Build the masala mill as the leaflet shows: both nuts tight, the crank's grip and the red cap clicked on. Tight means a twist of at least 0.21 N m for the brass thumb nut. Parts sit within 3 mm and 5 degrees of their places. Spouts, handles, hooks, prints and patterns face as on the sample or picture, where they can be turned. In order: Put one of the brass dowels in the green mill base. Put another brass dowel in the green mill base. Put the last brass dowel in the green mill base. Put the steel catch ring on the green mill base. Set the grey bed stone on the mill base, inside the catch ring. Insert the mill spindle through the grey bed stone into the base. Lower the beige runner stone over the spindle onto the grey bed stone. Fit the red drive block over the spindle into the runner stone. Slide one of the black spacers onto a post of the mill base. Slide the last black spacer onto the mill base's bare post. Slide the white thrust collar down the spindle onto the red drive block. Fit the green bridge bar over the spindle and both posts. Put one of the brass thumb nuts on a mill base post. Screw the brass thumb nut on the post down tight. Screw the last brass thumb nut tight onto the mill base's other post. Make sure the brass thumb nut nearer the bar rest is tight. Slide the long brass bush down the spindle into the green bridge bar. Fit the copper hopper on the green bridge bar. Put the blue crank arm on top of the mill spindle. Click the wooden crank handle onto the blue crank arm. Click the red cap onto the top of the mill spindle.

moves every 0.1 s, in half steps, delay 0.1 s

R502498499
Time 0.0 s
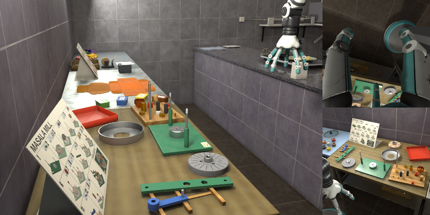C517 R643561602500600500462500408158t500410647i585472647m553573647r447573647l415472647e654423535

B502499500
B508496500
B517492500
B525488500
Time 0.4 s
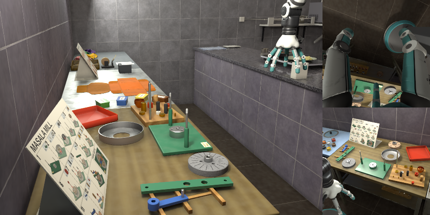C517 R641561604500600500462500408158t500410647i585472647m553573647r447573647l415472647e652423537

B532484500
B539481500
R498500501 B544479500
B548477500
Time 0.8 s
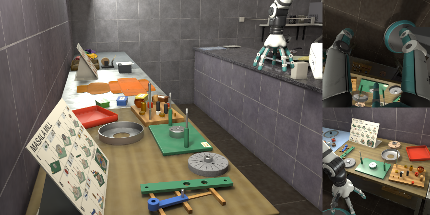C517 R629561618500600500462500408158t500410647i585472647m553573647r447573647l415472647e640423551

B550476499
B552475499
B553475500
B552475500
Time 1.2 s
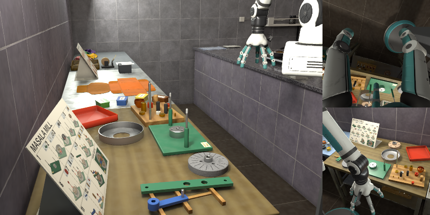C517 R612561637500600500462500408158t500410647i585472647m553573647r447573647l415472647e623423569

B549476500
B546478500
B541480500
B535483500
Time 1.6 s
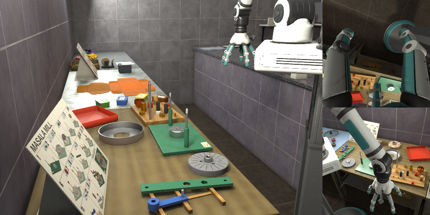C517 R597561654500600500462500408158t500410647i585472647m553573647r447573647l415472647e609423586

B528487500
B521490500
B512494500
hold
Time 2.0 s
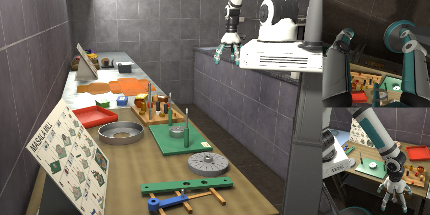C517 R590561662500600500462500408158t500410647i585472647m553573647r447573647l415472647e602423594

hold
hold
hold
hold
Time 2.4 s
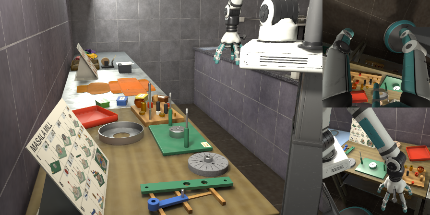C517 R590561661500600500461500408158t500410647i585472647m553573647r447573647l415472647e602423594

hold
hold
hold
hold
R500508497e500508500
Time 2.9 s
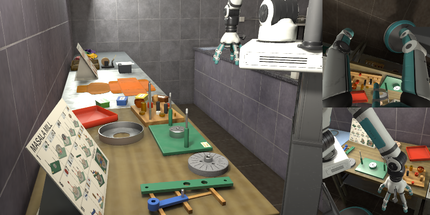C517 R590561661500600500462500408158t500410647i585472647m553573647r447573647l415472647e602423594

R502522499e500522500
R502534499e500536500
R500544500e500544503
R499552498e498548507
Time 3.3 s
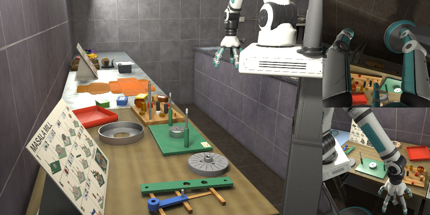C517 R590569662500600500462500408158t500410647i585472647m553573647r447573647l415472647e601430595

R500550497e499546506
R500542497e500542500
R502538499e500540497
R502538499e500542500
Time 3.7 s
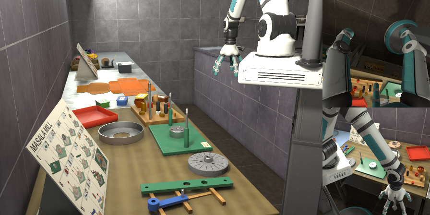C517 R590579662500600500462500408158t500410647i585472647m553573647r447573647l415472647e601440595

R500538497e500540497
R500538497e499542498
R500540497e500542500
R502536499e502540499
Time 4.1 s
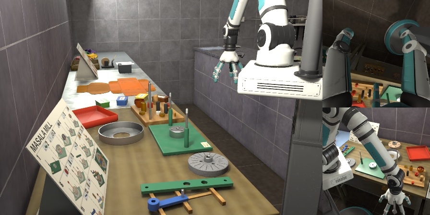C517 R590588661500600500462500408158t500410647i585472647m553573647r447573647l415472647e601449595

R502528499e501536492
R500514500e501522492
hold
hold
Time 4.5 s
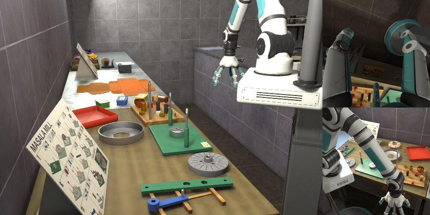C517 R590592661500600500461500408158t500410647i585472647m553573647r447573647l415472647e602454594

hold
hold
R491498492500498500500t500501500i499500500l501500500
R479496483500496500500t500504500i496501500m498497500r502497500l504501500
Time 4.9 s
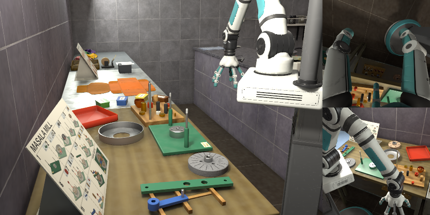C517 R589592661500600500462500407158t500410647i585472647m553573647r447573647l415472647e601454594

R463494473500494500500t500507500i493502500m496494500r504494500l507502500
R450494463500492500500t500510500i491503500m494492500r506492500l509503500
R437494455500490500500t500510500i490503500m494491500r506491500l510503500
R430494453500488500500t500509500i490504500m494491500r506491500l510504500
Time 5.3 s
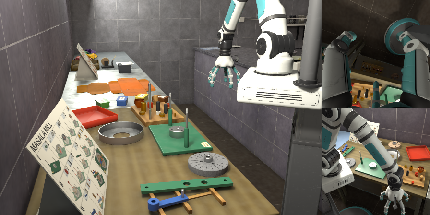C517 R579591654500600500468500405142t500421647i575475647m547564647r453564647l425475647e598452589

R428494450500488500500t500506500i490504500m494491500r506491500l510504500
R428492447498488501500t500505500i490504500m493491500r507491500l510504500
R428492450498488501500t500505500i490503500m493491500r507491500l510503500
R428492450498488501500t500506500i490503500m493491500r507491500l510503500
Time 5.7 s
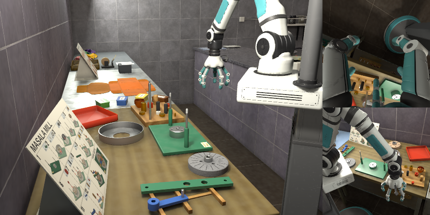C517 R563589643501600500476500403119t500429647i563480647m539553647r461553647l437480647e593450583

R428492450500488503500t500508500i489503500m494491500r506491500l511503500
R428492450501488502500t500508500i489503500m493491500r507491500l511503500
R428492450500488500500t500509500i489503500m493491500r507491500l511503500
R429494452498488501500t500509500i489504500m493491500r507491500l511504500
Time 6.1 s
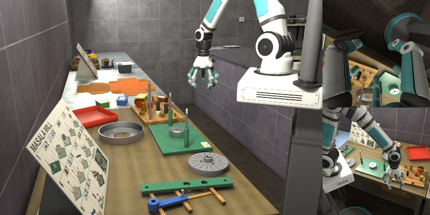C517 R547588632501600501485501401096t500438647i551483647m531543647r469543647l449483647e588449578

R429494452498488501500t500509500i489504500m493490500r507490500l511504500
R429498452498490501500t500509500i489504500m493490500r507490500l511504500
R428502450498488501500t500510500i489504500m493490500r507490500l511504500
R430508450500488503500t500510500i488504500m493490500r507490500l512504500
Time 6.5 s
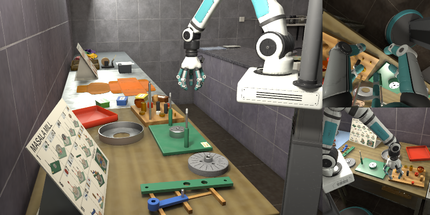C517 R531588621501600500494500400070t500450647i538488647m523532647r477532647l462488647e582450575

R433520453500490503500t500511500i488504500m493490500r507490500l512504500
R439532459498490501500t500511499i488504499m493490499r507490499l512504499
R455538469500492500500t500511499i494502499m496495499r504495499l506502499
R474540480t500511500i494502500m497496500r503496500l506502500
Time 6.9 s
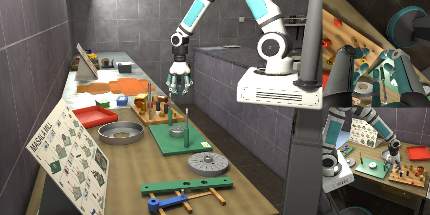C517 R518594612501600500501500400043t500463646i525492647m515521647r485521647l475492647e572454575

R488532491500498503500t500511500i497501500m498498500r502498500l503501500
R498522497t500504500i498500499r501498499l502500499
R502512499t500508496i486504493m491488493r509488493l514504493
R503506500t500501500i499500500m500499500r500499500l501500500
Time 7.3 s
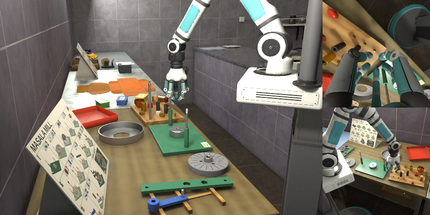C517 R516600610500600500502500400031t500473646i520493645m512518646r487517645l480493645e568456577

R503502500t500503501
Ri506498503m504505503r496505503l494498503
Rt500504498i495502497m496495497r504495497l505502497
Rt500501500i502500500m501501500r499501500l498500500
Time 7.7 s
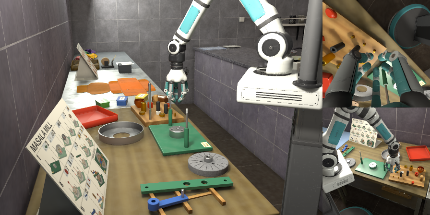C517 R516600610500600500502500400028t500476646i520493646m513517646r487517646l480493646e568456577

Rr499502501
hold
R503498500
R504496502
